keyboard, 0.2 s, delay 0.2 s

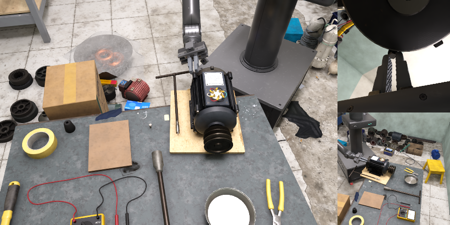R 83 708 770, -2 0 -100, 92 -38 -2, 9. Camera 871, -1 78 62, 100 1 0

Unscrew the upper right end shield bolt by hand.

> a1 f1 l18 z5
